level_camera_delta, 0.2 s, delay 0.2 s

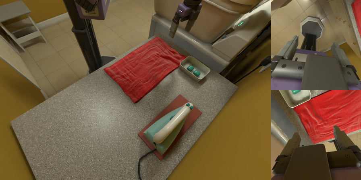R 241 384 555, 0 100 0, -86 0 -51, 94. L 53 277 960, 0 100 0, -5 0 -100, 94. Camera 586, 5 87 49, 100 -5 0

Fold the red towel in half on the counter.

done
